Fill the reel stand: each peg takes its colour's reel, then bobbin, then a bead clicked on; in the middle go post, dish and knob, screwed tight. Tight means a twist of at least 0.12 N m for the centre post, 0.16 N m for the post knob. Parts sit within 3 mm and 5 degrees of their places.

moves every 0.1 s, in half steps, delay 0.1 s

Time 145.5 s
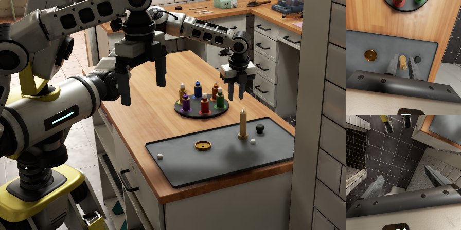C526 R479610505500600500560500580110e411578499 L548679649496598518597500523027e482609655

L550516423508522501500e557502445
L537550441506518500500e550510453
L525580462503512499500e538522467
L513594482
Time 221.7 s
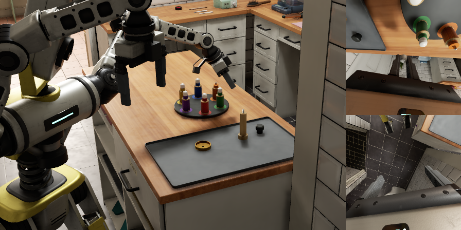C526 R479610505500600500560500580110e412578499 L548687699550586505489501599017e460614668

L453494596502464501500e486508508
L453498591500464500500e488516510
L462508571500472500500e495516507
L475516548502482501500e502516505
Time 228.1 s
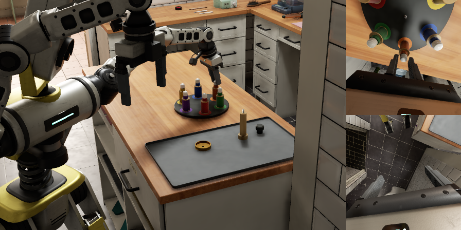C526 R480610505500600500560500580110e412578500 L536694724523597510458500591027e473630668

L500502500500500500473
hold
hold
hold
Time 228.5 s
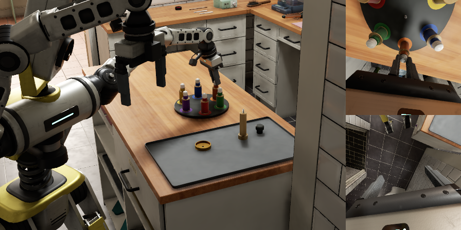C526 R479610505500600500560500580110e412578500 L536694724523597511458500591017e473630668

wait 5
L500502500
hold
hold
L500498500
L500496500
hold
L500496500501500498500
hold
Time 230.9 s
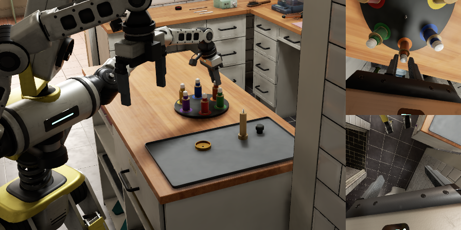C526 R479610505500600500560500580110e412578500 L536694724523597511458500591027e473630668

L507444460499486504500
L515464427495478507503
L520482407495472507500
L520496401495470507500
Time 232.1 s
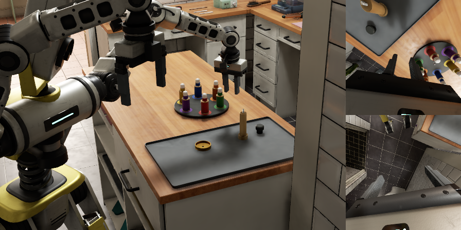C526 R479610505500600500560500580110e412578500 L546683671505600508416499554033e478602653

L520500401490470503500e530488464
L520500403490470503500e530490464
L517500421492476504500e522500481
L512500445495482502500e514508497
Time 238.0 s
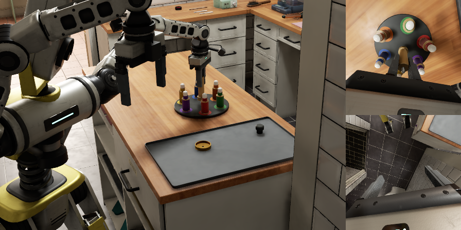C526 R479610505500600500560500580110e412578499 L519690711500600500458500409023e465616667

hold
L500504500
L499508502
L500512500
L500512500
L500510500
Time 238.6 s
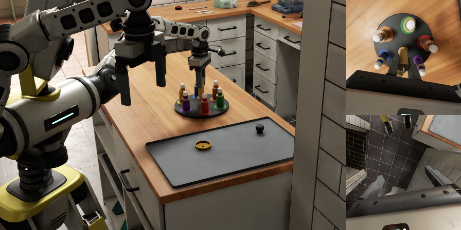C526 R479610505500600500560500580110e412578499 L519692712500600500458500409023e466617667

L500510500
L500512500
L500512500
L500510500
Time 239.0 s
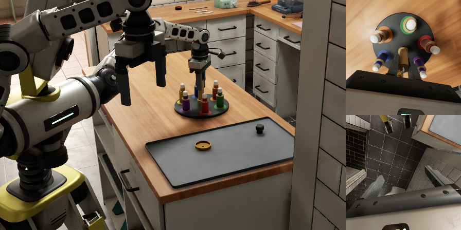C526 R479610505500600500560500580110e412578499 L519694712500600500458500409023e466618668

L500500500
hold
hold
hold
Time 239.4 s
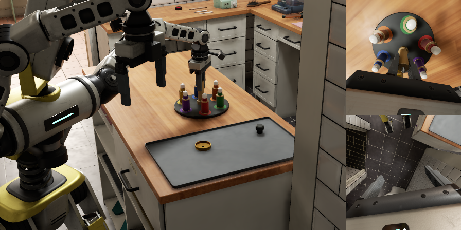C526 R479610505500600500560500580110e412578499 L519695712500600500458500409023e466618668

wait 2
L500500500500516500500
L500502500500536500500
L500502500500564500500
L500502500500590500500
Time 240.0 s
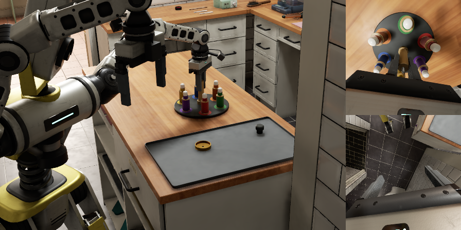C526 R479610505500600500560500580110e412578499 L519695712500600500446500416023e466619668

L500502500500602500500
L500502500500604500500
L500502500500604500500
L500502500500606500500
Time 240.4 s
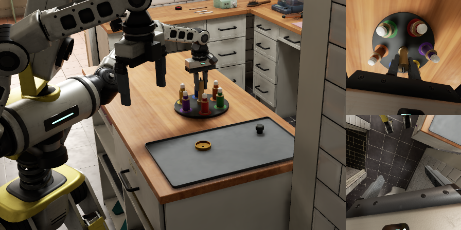C526 R479610505500600500560500580110e412578499 L519695712500600500404500473023e463621670

L500502500500606500500e497506503
L500502500500604500500
L500502500500604500500
L500502500500604500500
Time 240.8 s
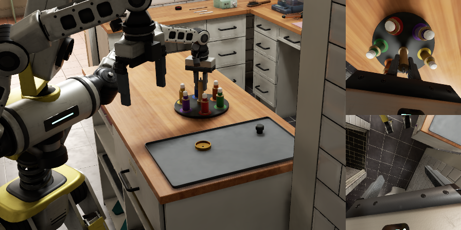C526 R479610505500600500560500580110e412578499 L519695712500600500414500550023e462623671

L500502500500604500500
L500502500500606500500
L500502500500606500500
L500502500500604500500
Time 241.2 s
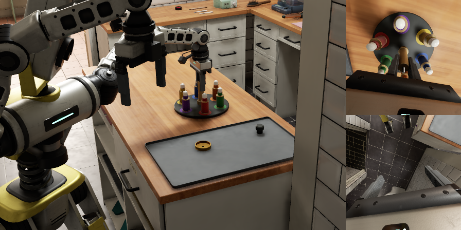C526 R479610505500600500560500580110e412578499 L519695712500600500476500597023e460626672

L500502500500604500500
L500502500500604500500
L500502500500604500500
L500502500500604500500e499506502
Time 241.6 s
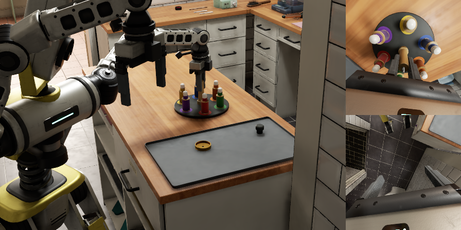C526 R479610505500600500560500580110e412578499 L519695712500600500552500585023e459629673

L500502500500606500500
L500502500500606500500
L500502500500604500500
L500502500500604500500
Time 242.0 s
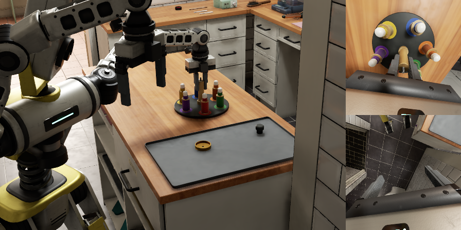C526 R479610505500600500560500580110e412578499 L519695712500600500598500522023e459630673

L500502500500604500500
L500502500500598500500
L500502500500562500500
hold
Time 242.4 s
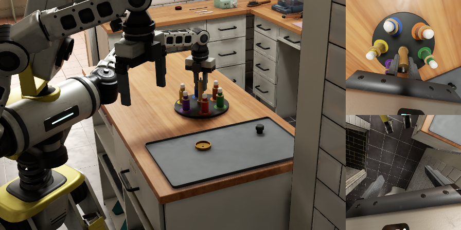C526 R479610505500600500560500580110e412578499 L519695712500600500585500448023e458632673

hold
hold
L500502500500456500510e503492499
L500502500500410500509
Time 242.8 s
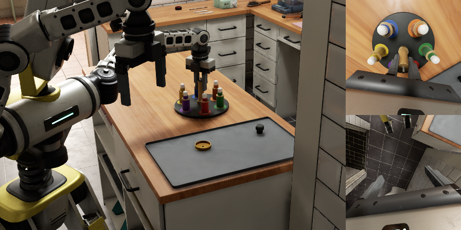C526 R479610505500600500560500580110e412578499 L519695712500600500580500440023e458633673

L500502500500394500500
L499500502500396500500
L499498502500396500500
L500500500500396500500
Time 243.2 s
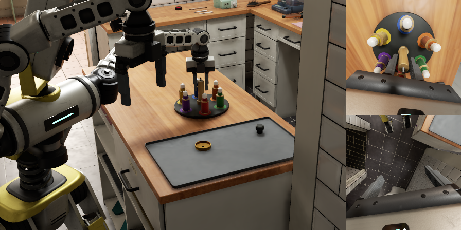C526 R479610505500600500560500580110e412578499 L519695712500600500600500508032e459631673

L501500498500396500500
L500500500500394500500e506484496
L499500502500394500500
L500500500500396500500
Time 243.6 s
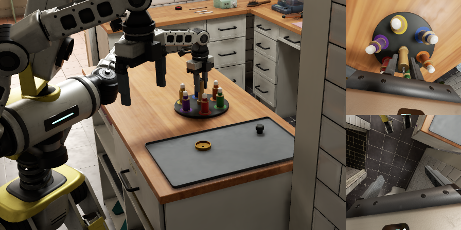C526 R479610505500600500560500580110e412578499 L519695712500600500564500577032e459629672

L500500500500396500500
L500500500500396500500
L500500500500396500500
L500500500500396500500
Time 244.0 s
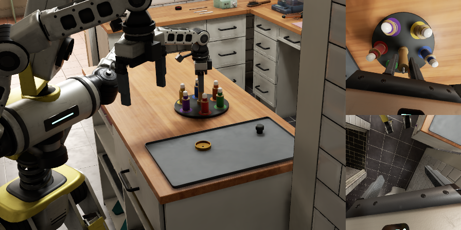C526 R479610505500600500560500580110e412578499 L519695712500600500490500599032e460627672

L500500500500396500500
L500500500500396500500
L500500500500396500500e509484493
L500500500500394500500
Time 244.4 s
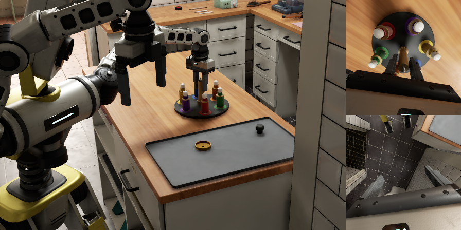C526 R479610505500600500560500580110e412578499 L519695712500600500416500554032e462624671

L500500500500394500500
L500500500500396500500
L500500500500396500500
L500500500501396498500
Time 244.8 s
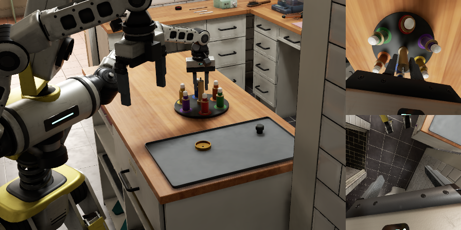C526 R479610505500600500560500580110e412578499 L519695712499600500401499487032e463622670

L500500500501396498500
L500498500500396500500
L500500500500396500500e516486491
L501500498500396500500
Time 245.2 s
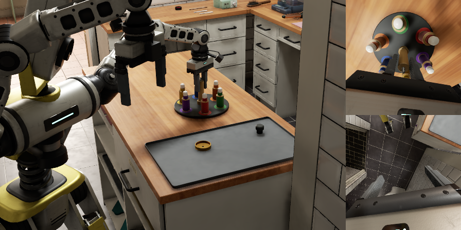C526 R479610505500600500560500580110e412578499 L519695712500600500440500420032e465620669

L500500500500396500500
L500500500500402500500
L500500500500440500500
L500500500500480500500
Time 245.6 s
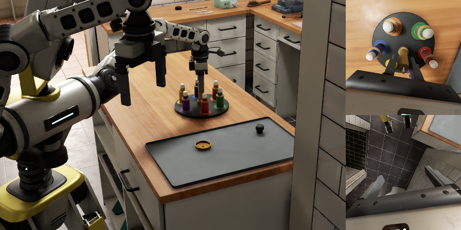C526 R479610505500600500560500580110e412578499 L519695712500600500513500401032e468617667

hold
hold
L500500500500546500482
L500500500500590500500
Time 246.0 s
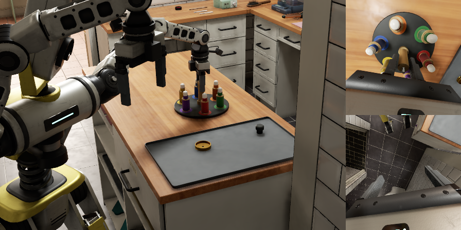C526 R479610505500600500560500580110e412578499 L519695712500600500522500402032e468617666

L500500500500606500500
L500500500500608500500e490506505
L500500500500608500500
L500500500500608500500
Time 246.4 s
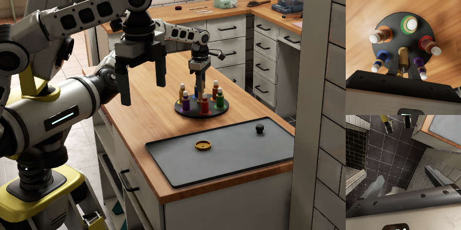C526 R479610505500600500560500580110e412578499 L519695712500600500450500413022e465619668

L500500500498606499500
L500500500500606500500
L500500500500608500500
L500500500500608500500
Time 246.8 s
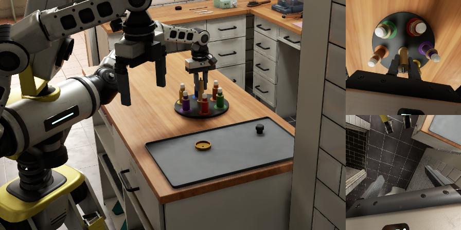C526 R479610505500600500560500580110e412578499 L519695712500600500403500477022e463622670

L500500500500608500500
L500500500500608500500e495506502
L500500500500606500500
L500500500500606500500
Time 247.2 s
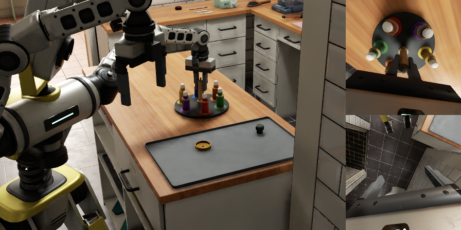C526 R479610505500600500560500580110e412578499 L519695712500600500417500556022e461624671

L500500500500608500500
L500500500500608500500
L500500500500608500500
L500500500500608500500
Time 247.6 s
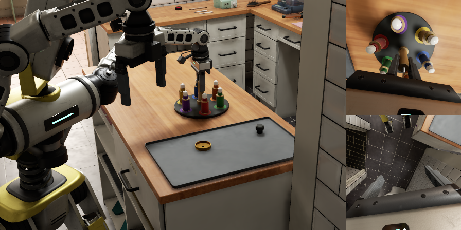C526 R479610505500600500560500580110e412578499 L519695712500600500484500599022e460627672

L500500500500608500500
L500500500500606500500
L500500500500606500500e500502500
L500500500500608500500
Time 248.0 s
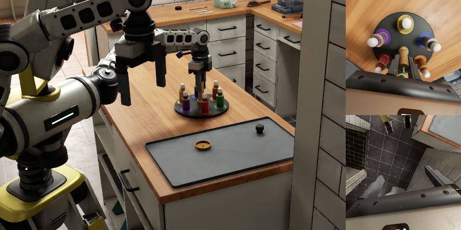C526 R479610505500600500560500580110e412578499 L519695712500600500561500579022e459629673

L500500500500608500500
L500498500500608500500
L500498500500608500500
L500498500500606500500
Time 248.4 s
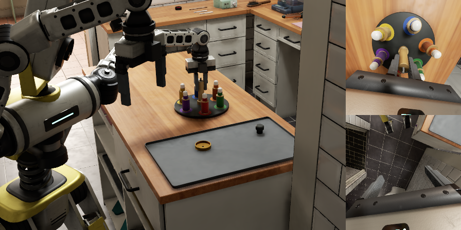C526 R479610505500600500560500580110e412578499 L519695712500600500600500510022e459631673

L500498500500606500500
L500498500500600500500
L500498500500562500500
L500498500500522500500
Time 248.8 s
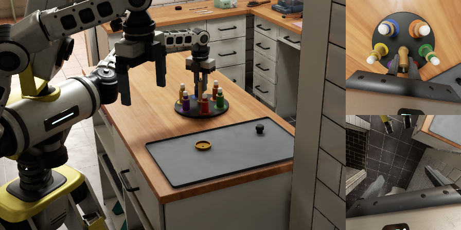C526 R479610505500600500560500580110e412578499 L519695712500600500577500436022e458633673

hold
hold
hold
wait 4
L500498500500454500510
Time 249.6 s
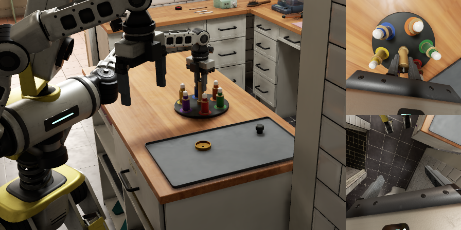C526 R479610505500600500560500580110e412578499 L519695712500600500570500429022e458633673

L500498500500410500500
L500498500500394500500
L500500500500392500500e503486497
L500500500500394500500
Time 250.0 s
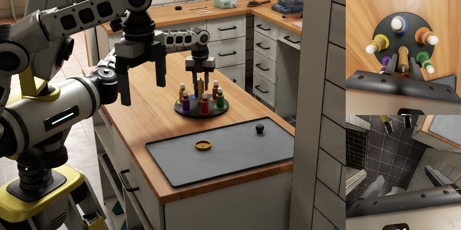C526 R479610505500600500560500580110e412578499 L519695712500600500599500485032e459632673

L498500499500394500500
L501500498500392500500
L500500500500392500500
L500500500500394500500
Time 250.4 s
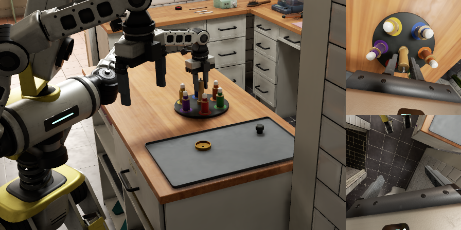C526 R479610505500600500560500580110e412578499 L519695712500600500578500562032e459629673

L500500500500392500500
L500500500500392500500
L501500498500394500500e508486496
L500500500500394500500
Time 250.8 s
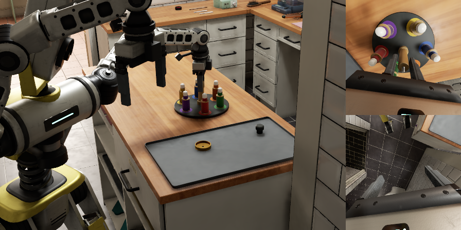C526 R479610505500600500560500580110e412578499 L519695712500600500509500600032e459628672

L500500500500392500500
L500500500500392500500
L500500500500392500500
L500500500500394500500
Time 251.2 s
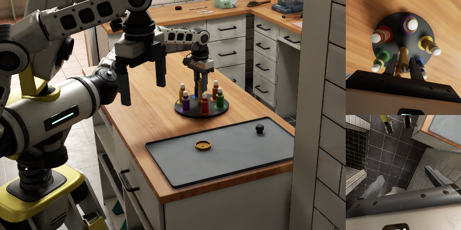C526 R479610505500600500560500580110e412578499 L519695712500600500433500574032e461625671

L500500500500394500500e507488494
L500500500500392500500
L500500500500392500500
L500500500501394498500
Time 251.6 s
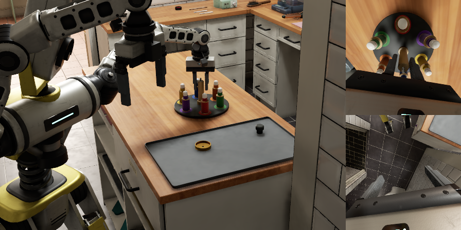C526 R479610505500600500560500580110e412578499 L519695712499600500400499502032e462623670

L500500500501394498500e507482492
L498500499500392500500
L500500500500392500500
L500500500500392500500
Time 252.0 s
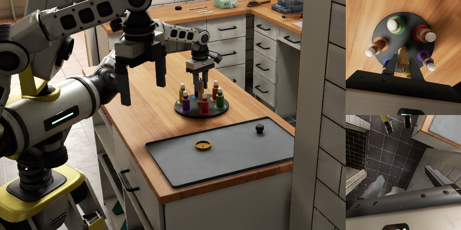C526 R479610505500600500560500580110e412578499 L519695712500600500430500428032e464620669

L500500500500394500500
L500500500500394500500
L500500500500400500500
L500500500500438500500
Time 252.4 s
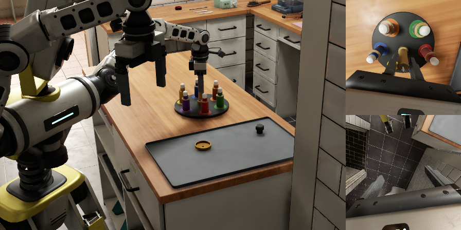C526 R479610505500600500560500580110e412578499 L519695712500600500503500400032e466618667

L500500500500478500500
hold
hold
hold
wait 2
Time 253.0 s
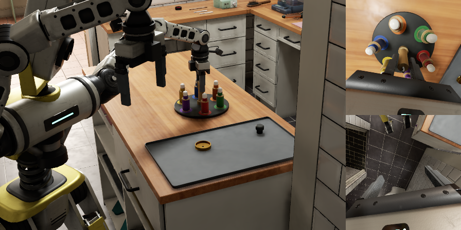C526 R479610505500600500560500580110e412578499 L519695712500600500522500402032e467617667

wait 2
L500502500500546500481e498500499
L500502500500592500500
L500500500500606500500
L501500498500606500500
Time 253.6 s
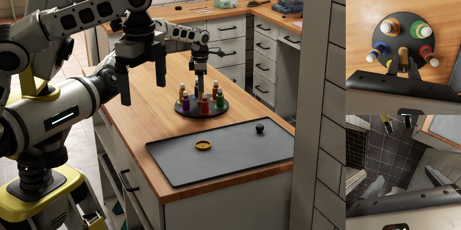C526 R479610505500600500560500580110e412578499 L519695712500600500488500401022e467618667

L501500498498608499500
L501500498498608499500
L501500498500608500500
L501500498500606500500
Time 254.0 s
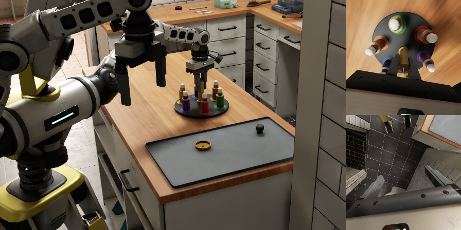C526 R479610505500600500560500580110e412578499 L519695712500600500419500441022e464621669

L501500498500606500500e494508504
L501500498500608500500
L501500498500608500500
L501500498500608500500
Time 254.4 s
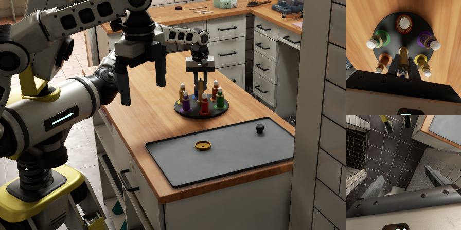C526 R479610505500600500560500580110e412578500 L519695712500600500404500528022e462624671

L499500497500608500500
L498500499499606502500
L498500499499606502500
L498498499500608500500e495504502
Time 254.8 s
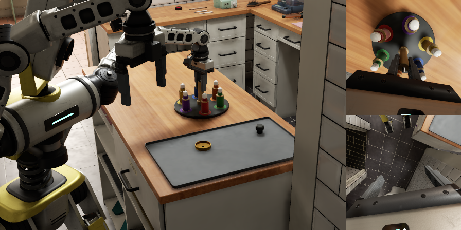C526 R479610505500600500560500580110e412578500 L519695712500600500446500584022e460626672

L498498499500608500500
L498498499499608502500
L498498499500608500500
L498498499500606500500
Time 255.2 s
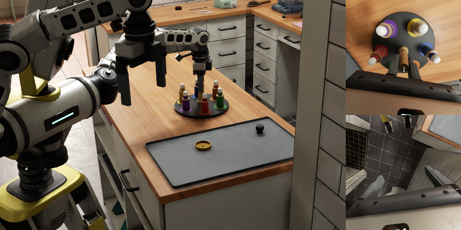C526 R480610505500600500560500580110e412578499 L519695712500600500525500597022e460628672

L498498499500606500500
L498498499500608500500
L500498500500608500500
L500498500500606500500
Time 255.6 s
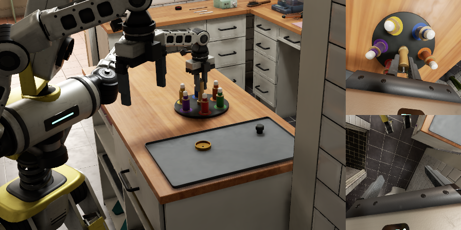C526 R480610505500600500560500580110e412578499 L519695712500600500588500548022e459630673

L500498500500606500500
L500498500500608500500e498502499
L500498500500608500500
L500498500500600500500
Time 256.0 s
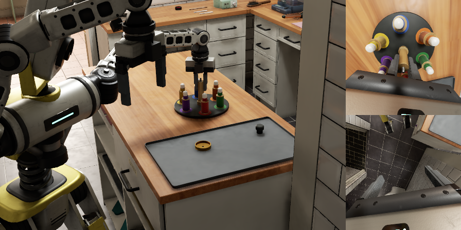C526 R479610505500600500560500580110e412578499 L519695712500600500595500469022e458632673

L500498500500562500500
L500498500500522500500
hold
hold
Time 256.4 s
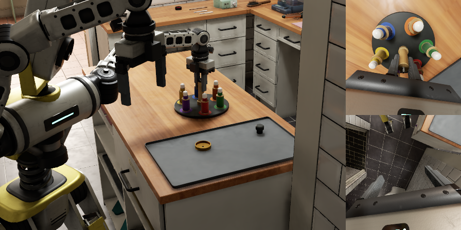C526 R479610505500600500560500580110e412578499 L519695712500600500570500429022e458633673

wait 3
L500496500
hold
hold
L500496500500454500510
L500496500500408500500
L500496500500394500500
